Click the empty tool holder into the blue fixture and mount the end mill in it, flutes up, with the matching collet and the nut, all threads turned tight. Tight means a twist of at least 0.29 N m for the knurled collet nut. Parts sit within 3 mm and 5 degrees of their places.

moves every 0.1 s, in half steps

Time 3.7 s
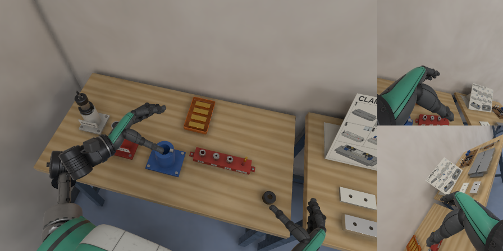C559 R571673291479531593598513518096t515488623i521606624m504606625r487607622l472604602e579725197 L482649336592537510501522402096t515512623i521394624m504394625r487393622l472396602e397707333

hold
R498490499e505478478 L498492499
R498474496501500498500e504440447 L497474495501500498500e510484498
R498456493e501412432 L496456492e516472493
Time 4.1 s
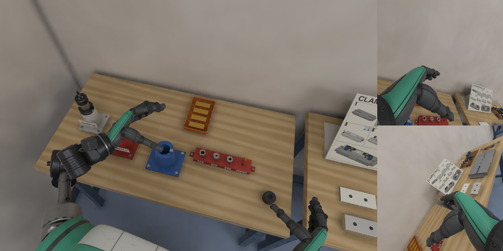C559 R571669291479530593598512518096t515488623i521606624m504606625r487607622l472604602e580719192 L482645335593536510501522403096t515512623i521394624m504394625r487393622l472396602e398706333

R498446493e497400436 L498448493e516462490
R498446499e495400445 L498448499e516460490
R500454503e493408454 L500456503e514466488
R503468505e490426461 L503470505e510476485
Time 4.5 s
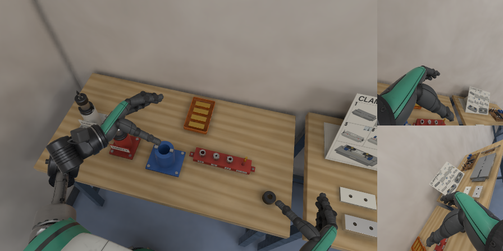C559 R571658290479530593598513518096t515488623i521606624m504606625r487607622l472604602e579697180 L482635335593536510501522403096t515512623i521394624m504394625r487393622l472396602e401697331

R503486505e490450471 L505488507499500502500e508492486
Re495476483 Le509502492
R500504500
L500500503
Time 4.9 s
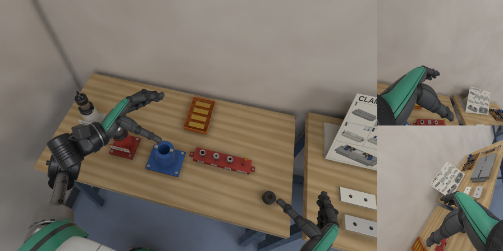C559 R571658291479530593597513518096t515488623i521606624m504606625r487607622l472604602e577691176 L482634336592537509501522402096t515512623i521394624m504394625r487393622l472396602e402697329

hold
hold
R498496499 B501504505
B503514519
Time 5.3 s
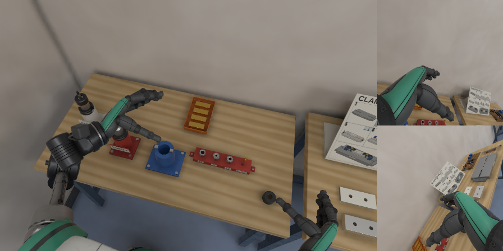C559 R570658292478530593597513519096t515488623i521606624m504606625r487607622l472604602e577691177 L481634336592537511502522403096t515512623i521394624m504394625r487393622l472396602e401697329

B506526536
L488502511 B509537550
B510545560
B510547564
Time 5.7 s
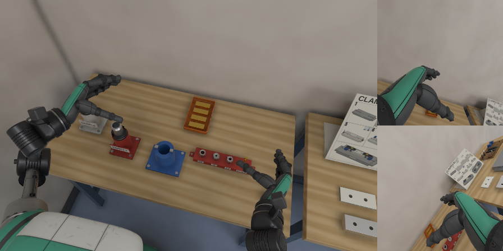C559 R544658322463531588593513534096t515488623i521606624m504606625r487607622l472604602e571691205 L449634352590537525518522404096t515512623i521394624m504394625r487393622l472396602e376697331

B509545561
B508538552
B506528539
B504515522
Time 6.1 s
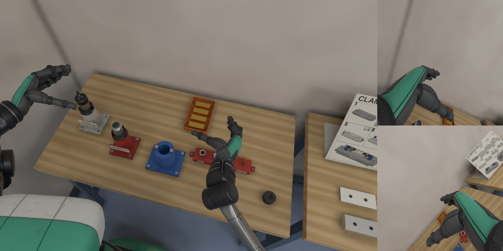C559 R517658343452531582588512547096t515488623i521606624m504606625r487607622l472604602e560691234 L419634359586536537531521407096t515512623i521394624m504394625r487393622l472396602e348697328

hold
hold
hold
hold
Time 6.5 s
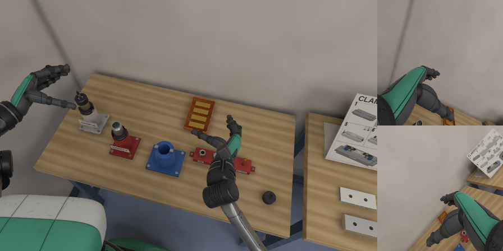C559 R518658343451530582587513547096t515488623i521606624m504606625r487607622l472604602e559691236 L420634358585537537531522407096t515512623i521394624m504394625r487393622l472396602e346697328

hold
hold
hold
hold
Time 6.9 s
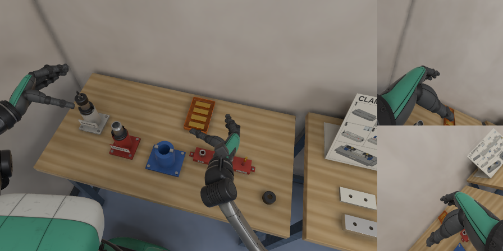C559 R518658343451530582587513547096t515488623i521606624m504606625r487607622l472604602e559691236 L420634359585537537531522407096t515512623i521394624m504394625r487393622l472396602e345697328

hold
hold
R497500500
R490500502501498506500
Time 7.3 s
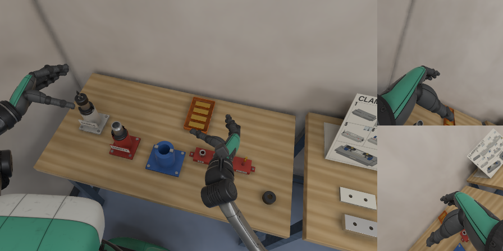C559 R517658343451530582587513547096t515488623i521606624m504606625r487607622l472604602e559691236 L420634359585537537531522407096t515512623i521394624m504394625r487393622l472396602e346697328

R479498504502492514500e500498503
R466496504503488525500e500498503
R452494505502484535500e502494501
R439494505502480545500e501496506
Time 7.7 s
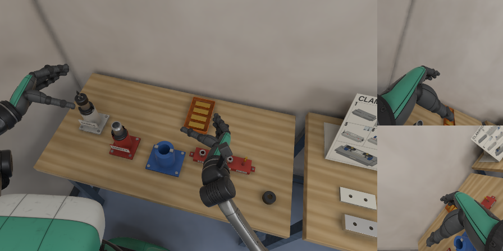C559 R509657344438517577578530555096t515488623i521606624m504606625r487607622l472604602e559690236 L420634359585537537531522407096t515512623i521394624m504394625r487393622l472396602e346697328

R431490503501476557500e499496507
R423486500496472569500e500498510
R421478496492472581500e500494510
R421472490486470591500e502492504
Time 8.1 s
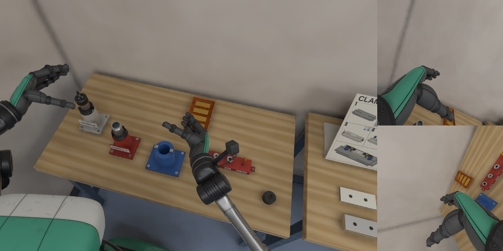C559 R492652343425483564539566564096t515488623i521606624m504606625r487607622l472604602e559689238 L420634359585537537531522407096t515512623i521394624m504394625r487393622l472396602e346697328

R426464487478470601500e502486504
R434458486469468609500e502488507
R449452487462468618500e501490508
R468450492453470626500e501492508
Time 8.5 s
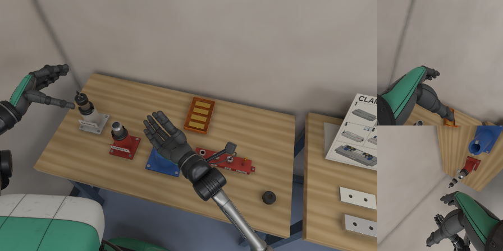C559 R480641340445441559461581545096t515488623i521606624m504606625r487607622l472604602e560686239 L420634359585537537531522407096t515512623i521394624m504394625r487393622l472396602e346697328

R486450499445470630500e502490507
R504454508441470635500e502488504
R524460522437470639500e502492507
R542474531435472642500e500494510
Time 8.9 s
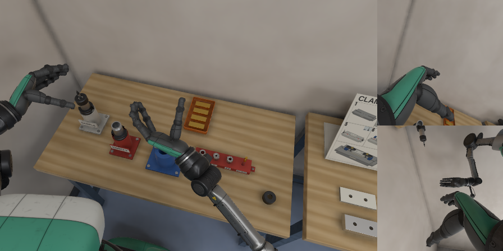C559 R485633344494443582401516504096t515488623i521606624m504606625r487607622l472604602e560683240 L420634359585537537531522407096t515512623i521394624m504394625r487393622l472396602e346697328

R557492541433476644500e502490504
R571508546435480645500e502488501
R581530549439486646500e502490501
R589552548445494643500e501488498
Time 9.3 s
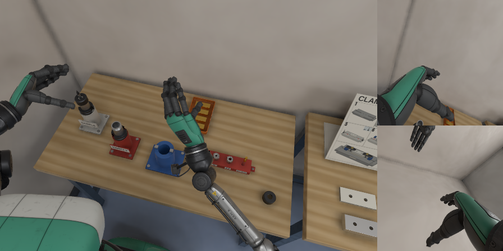C559 R501639355516498599438422508096t515488623i521606624m504606625r487607622l472604602e560681241 L420634359585537537531522407096t515512623i521394624m504394625r487393622l472396602e346697328

R594568542452504641500e501490498
R595584532455514636500e500492500
R592600523462522628500e501492498
R588608509466532619500e501490498
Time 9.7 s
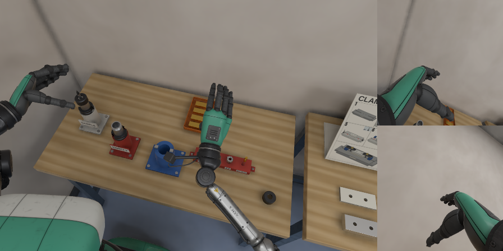C559 R521660361507541591530412537096t515488623i521606624m504606625r487607622l472604602e560679240 L420634359585537537531522407096t515512623i521394624m504394625r487393622l472396602e346697328

R582610494471540607500e500492500
R572608481475544595500e499492502
R563606469477548584500e500494500
R554598461478550569500e502494501
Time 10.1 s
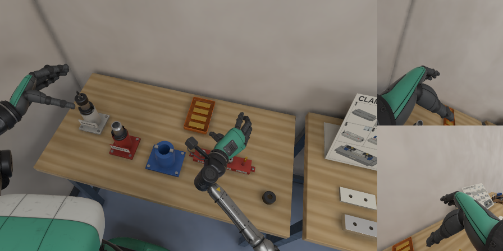C559 R535683355501559581587460528096t515488623i521606624m504606625r487607622l472604602e560677240 L420634359585537537531522407096t515512623i521394624m504394625r487393622l472396602e346697328

R545588457479548558500e501498498
R536576455482544547500e501498498
R529562454486540537500e500496500
R521548461489534527500e500496503
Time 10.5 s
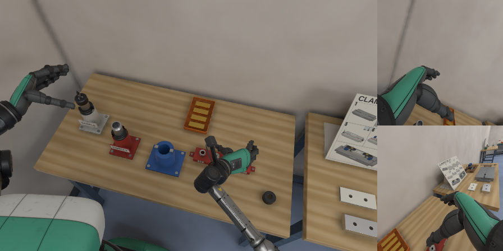C559 R543699345504568573600492501096t515488623i521606624m504606625r487607622l472604602e560677239 L420634359585537537531522407096t515512623i521394624m504394625r487393622l472396602e346697328

R515536468489526520500
R509524479493518512500
R504512488495510506500
hold
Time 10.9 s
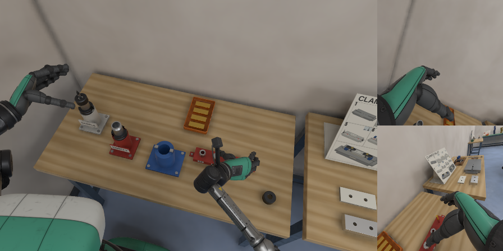C559 R544703341507571570599500490096t515488623i521606624m504606625r487607622l472604602e560677239 L420634359585537537531522407096t515512623i521394624m504394625r487393622l472396602e346697328

hold
hold
hold
Li501500500r500513502l500503502
Li502500500m501500500r501546492l502524507
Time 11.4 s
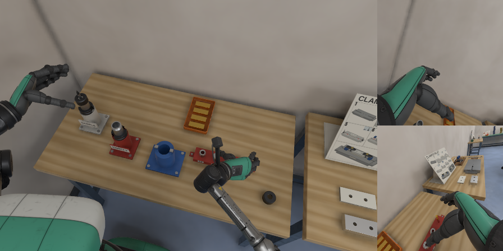C559 R544703341507572569599500490096t515488623i521606624m504606625r487607622l472604602e560677239 L420634359585537537531522407096t515512623i522395624m504394625r488403623l472398604e346697328

Li502500500m502500500r502560468l506556494
Lr502547450l507559464
Lr502518458l504535454
Lr501503478l501506469
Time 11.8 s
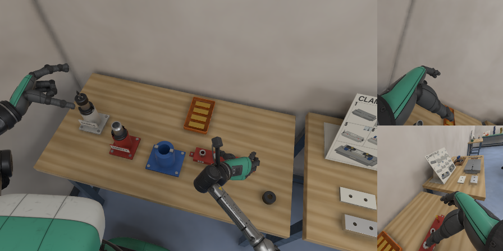C559 R544703341507572569599500490096t515488623i521606624m504606625r487607622l472604602e560677239 L420634359585537537531522407096t515512623i523394624m506394625r490460571l479463567e346697328

Ll500499487
Lr500500497l500499496
Rm500497500 Lr500500498
Ri498500500m500480498r500487501l500497502 Ll500500499
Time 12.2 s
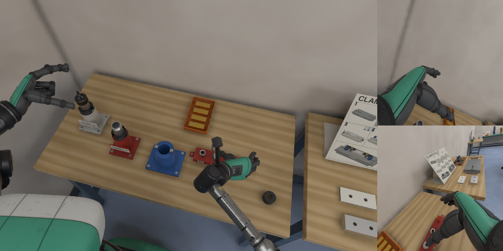C559 R544703341507572569599500490096t515488623i521606624m504604625r488606622l472604602e560677239 L420634359585537537531522407096t515512623i523394624m506394625r490460566l478461560e346697328

Ri496500500m500453483r500460494l502476507
Ri495500500m502446459r502440468l506444494
Rm503463455r503452451l507441464
Ri498500500m502487470r502479456l504465454
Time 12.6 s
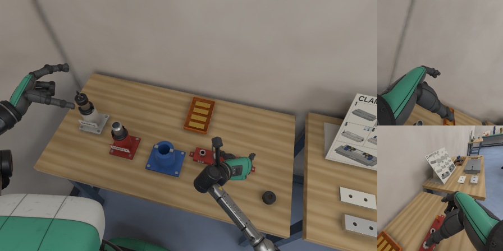C559 R544703341507572569599500490072t515488623i516604624m506544581r490541581l479539582e560677239 L420634359585537537531522407096t515512623i523394624m506394625r490460566l478461560e346697328

Rr501496477l501494469
Rm500500496l500501488
R501500498t500501500i500499500r500500497l501501495 Lt500499500i500503501m500501500
R500510497t500506502i500493502 L500512503497496500500t500494501i500510501m500507500
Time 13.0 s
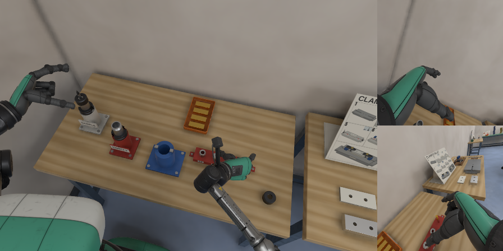C559 R545703341507572570599500490070t515489623i515604624m506544574r490540566l479539560e560677239 L420634359585537537531522408096t515512623i523397625m506395625r490460566l478461560e346697328

R500526497t500511501i500489501 L502530507493490502500t500488501i500514501m500512500
R499550494t500515501i500485501 L506552512488482506500t500486501i501512500m500512500
R499572492i500488500 L506572518485476509500t500488500i501509500m500512500
R498586493t500510500i500488500 L508586522481472511500t500496500i500504500m500505500
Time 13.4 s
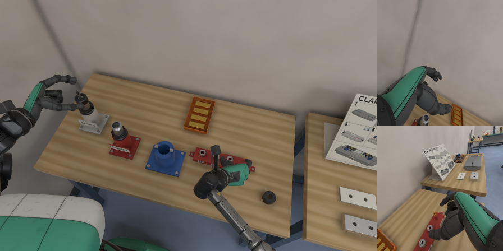C559 R544713340507572569599500490048t515503625i515588626m506544574r490540566l479539560e560678238 L420645362579543544541516410071t515497624i524412626m506409625r490460566l478461560e345699327

R498592496t500511500i500489500 L510590523480470509500t500495500i500503500m500505500
R500588500t500502500i500499500 L511592522480470509500t500494500m500502500
R499580502t500513499i500489499m500500499r500500499l500500499 L509596517480470509500t500499500i500500499m500501500
R500558503t500501500i500497500m500499500r500501500l500499500 L506600515478470511500t500497500i500502500m500502500e511514499
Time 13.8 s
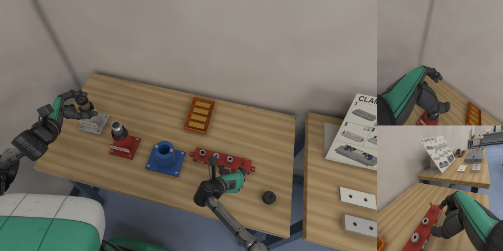C559 R544734340507572570600500490029t515516624i515576625m506544574r490540565l479539559e560682240 L422668367563556554562505422063t515492624i524414625m506413625r490460566l478461560e346702326

R500536500t500503500m500500501r500500501l500499500 L506602512481472511500t500501500i500501500e512516497
R500518500t499500500m500500501r500500501l500500501 L504604508483474509500e506520492
Rt500502500l500501500 L502606507484478507500t500501500e498520490
R500500500t500501500 L502598507488484506500e490518484
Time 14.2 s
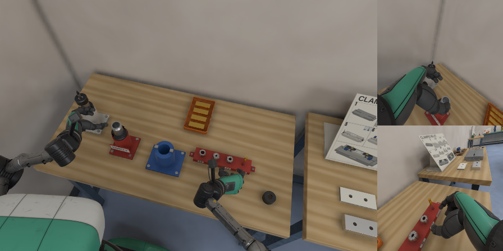C559 R544737340507571570600500490029t515516625i515577626m506544574r490540566l478539560e560683241 L422691369550566556575501434062t515492624i524415625m506415625r490460566l478461560e347706325

L502592507492490504500e486526479
L503570505e488522480
L503546502
L502522501
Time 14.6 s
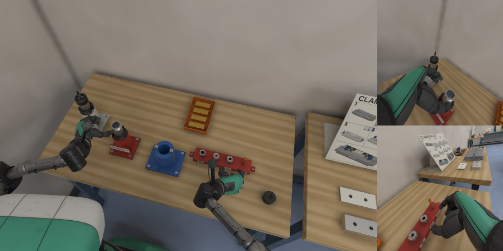C559 R544737340507571570600500490029t515516625i515577626m506544574r490540566l478539560e560683241 L423704370547568556577500436062t515492624i524415625m506415625r490460566l478461560e345710321

L500508500
hold
R500500500
hold
L500500500
Lt500499500i500501500m501501500
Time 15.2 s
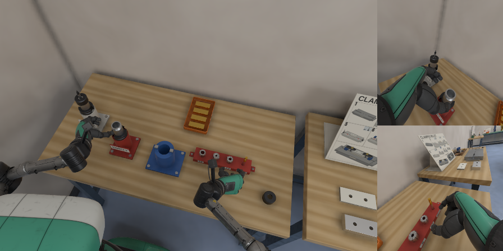C559 R544737340507571570600500490029t515516625i515577626m506544574r490540566l478539560e560683241 L423705370547568556577500436062t515492624i524415625m506415625r490460566l478461560e344711320

L505512504t500496500i500502500m500502500
L511528512t500499500i500501500m500501500
L520552523t500496500i500502500m500502500
L527570534t499500500i500501500m500501500
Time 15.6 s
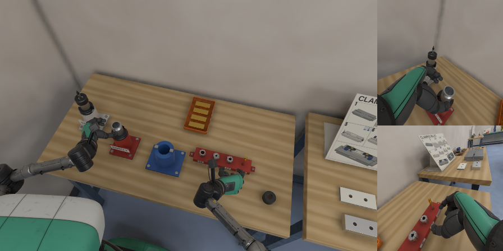C559 R544737340507571570600500490029t515516625i515577626m506544574r490540566l478539560e560683241 L425713374547568556577500436057t515489624i524417625m506417625r490460566l478461560e345713319

L531568538t499500500e517518498
L534552537t500501500e523512506
L529530531
L521514522
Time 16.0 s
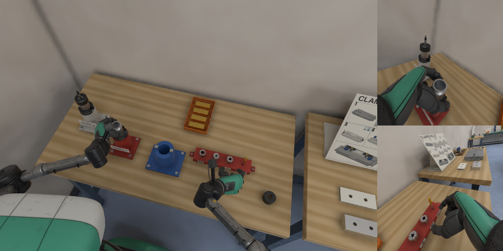C559 R544737340507571570600500490029t515516625i515577626m506544574r490540566l478539560e560684241 L432723382547568556577500436057t515489624i524417625m506417625r490460566l478461560e350716320

L512506514
L505502507
L502500501
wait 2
Lt500496500i500504500m500504500
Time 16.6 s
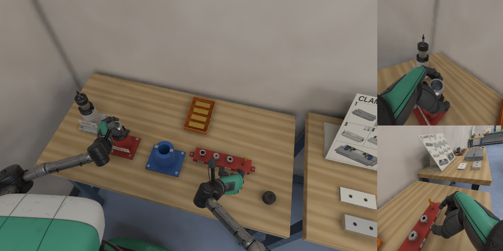C559 R544737340507571570600500490029t515516625i515577626m506544574r490540566l478539560e560684241 L433724383547568556577500436057t515489624i524417625m506417625r490460566l478461560e352717320

Lt500495500i500505500m500505500
Li500505500m500505500
Lt500496500i500505500m500505500
Lt500496500i500505500m500505500
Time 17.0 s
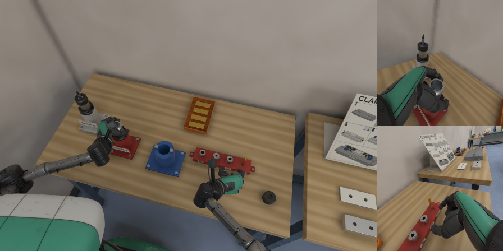C559 R544737340507571570600500490029t515516625i515577626m506544574r490540566l478539560e560684241 L433724383547568556577500436046t515484625i524424625m506423625r490460566l478461560e352717320

Lt500496500i500505500m500505500
Lt500496500i500505500m500505500
Lt500496500i500505500m500505500
Lt500496500i500505500m500505500
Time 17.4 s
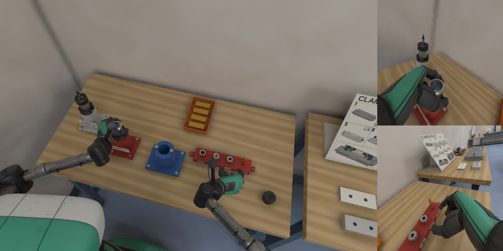C559 R544737340507571570600500490029t515516625i515577626m506544574r490540566l478539560e560684241 L433724383547568556577500436036t515480625i524429625m506429625r490460566l478461560e352717320

Lt500495500i500505500m500505500
Lt500495500i500505500m500501500
Lt500495500i500505500
Lt500495500i500505500
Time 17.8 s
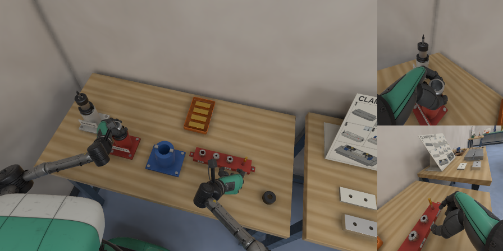C559 R544737340507571570600500490029t515516625i515577626m506544574r490540566l478539560e560684241 L433724383547568556577500436025t515474625i524437625m506431626r490460566l478461560e352717320

Lt500495500i500505500m500500499
Lt500495500i500505500
Lt500495500
Lt500497499m500502500
Lt501483494i498509496m500509497r500500498l501500498
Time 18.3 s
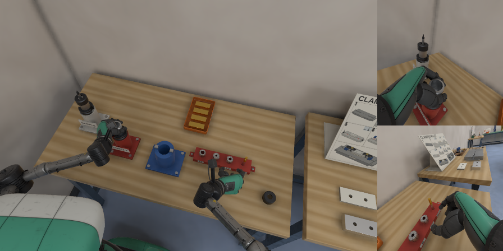C559 R544737340507571570600500490029t515516625i515577626m506544574r490540566l478539560e560684241 L433724383547568556577500436019t515469625i524440626m506431625r490460566l478461560e351717320

Lt503470487i497516493m500515494r500500497
Lt503471487i497515493m499515494r500500497l501499497
L498492499t502476490i498510496m499512495r500500497
L498476499t502474489i497511496m499513495r500500497l501500497
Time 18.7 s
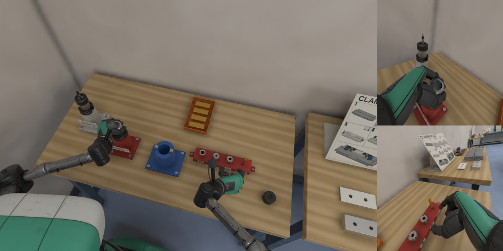C559 R544737340507571570600500490029t515516625i515577626m506544574r490540566l478539560e560684241 L433724383547568556576500436010t516465623i524445623m507434624r490459563l479460557e352717320

L498454499t503470487i497512496m499515494l500500498
L498424499t504468484i497514494m499515493r500500497l500500498
L497404495r500499497l500500498e516468528
L498404493t504469485i498515494l500499498e519464531
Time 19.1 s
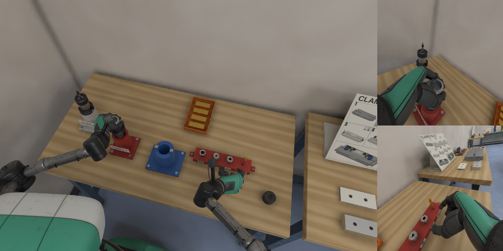C559 R544737340507572570600500490029t515516625i515577626m506544574r490540566l478539560e560684241 L433712383548568556577499436009t515464623i522445623m506436624r490458559l479460554e354714324

L501410496m499513494r500499498l500499498e523466529
L504414495499502502500e524468527
L511420493500508503500r499499498l500499498e524468524
L531442484500520503500e519478518
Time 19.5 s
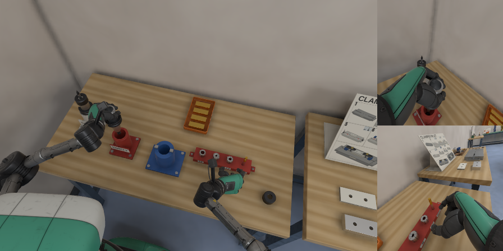C559 R544737340507572570600500490029t515516625i515577626m506544574r490540566l478539560e560683241 L434697383548568556576500435008t515464622i523445623m506436624r490457558l478459552e358707329

L549464478500530503500e517488511
L557482474500534503500e513498506
L557488474499534502500e509502505
L555494473499536502500e510502503
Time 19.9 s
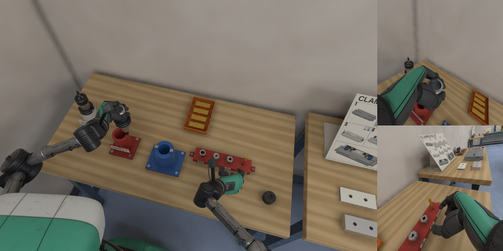C559 R544737340507572570600500490029t515516625i515577626m506544574r490540566l478539560e560683241 L446692378559568542557501418008t515463622i523445623m506436624r489455557l478458551e362706331

L557492474502536501500e510500503
L558492472502536501500e513500503
L558492472500536503500e515498504
L557494474500534503500e516498505
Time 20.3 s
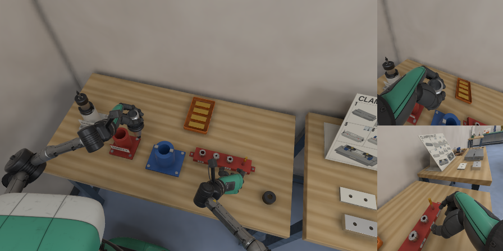C559 R544737340507572570600500490029t515516625i515577626m506544574r490540566l478539560e560683241 L460692372568569526534502406008t515463622i523445623m506436624r489455557l478458551e365707331

L557492474500534503500e518500507
L558494475500536503500e521498506
L558492475500536503500e523496506
L558492475500536503500e523494506
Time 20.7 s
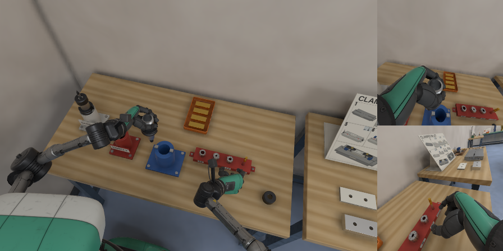C559 R544737340507572570600500490029t515516625i515577626m506544574r490540566l478539560e560683241 L473692367571570508508502400008t515463622i523445623m506436624r489455557l478458551e369707332

L553494476502532501500e523496506
L539504480502524501500e516500503
L523508488500516500500e507504501
L509504495500508500500e503502500
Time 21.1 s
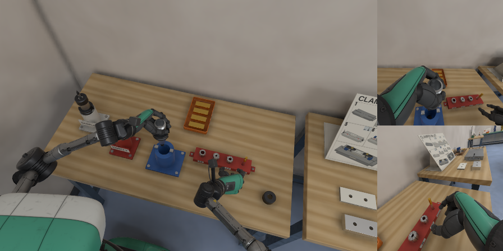C559 R544737340507572570600500490029t515516625i515577626m506544574r490540566l478539560e560683241 L482694363572569494490502401008t515463622i523445623m506436624r489455557l478458551e373707332

Le502498501
L498492496
L498492496500500503500
Li497513495m499514493r500501499
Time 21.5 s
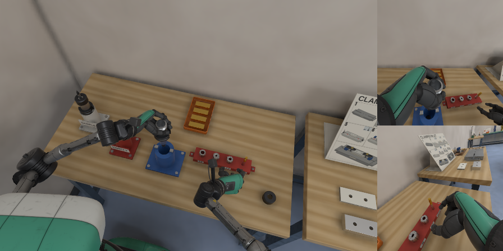C559 R544737340507572570600500490029t515516625i515577626m506544574r490540566l478539560e560683241 L483695363572569493489502401008t515463622i523445623m506436624r489456557l478458551e373707332

hold
hold
hold
L495490496502500504500
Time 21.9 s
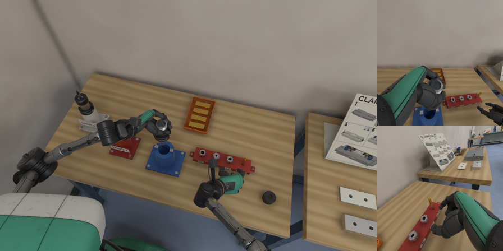C559 R544737340507572570600500490029t515516625i515577626m506544574r490540566l478539560e560683241 L483695363572570493489502401008t515463622i523445624m506436624r489456556l478459551e373707332

L494490495
hold
hold
L501504496501500498500
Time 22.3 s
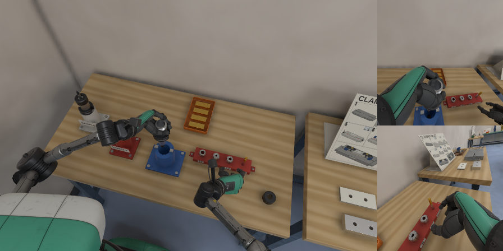C559 R544737340507572570600500490029t515516625i515577626m506544574r490540566l478539560e560684241 L482694363571570494488503401008t515463622i523445624m506436624r489456556l478459551e373707332

L502518494501500496500
L498534493502502494500
L491542495
L488550496501500498500
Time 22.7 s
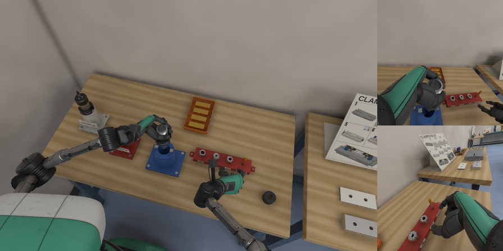C559 R544737340507572570600500490029t515516625i515577626m506544574r490540566l478539560e560684241 L483702362574567494488504401008t515463622i523445624m506436623r489456556l478459551e370713329

L491550495501500498500e475524480
L495550496e478522483
L497546498e484518485
L497540498e489516488
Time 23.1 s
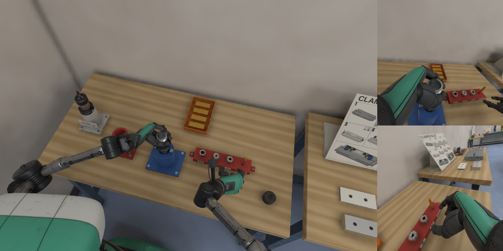C559 R544737340507572570600500490029t515516625i515577626m506544574r490540566l478539560e560683241 L482714362575566494488504401008t515463622i523445624m506436623r489456556l478459551e366718325

L497526498t504471487e492510491
L497510498e495504496
Le497498500
hold
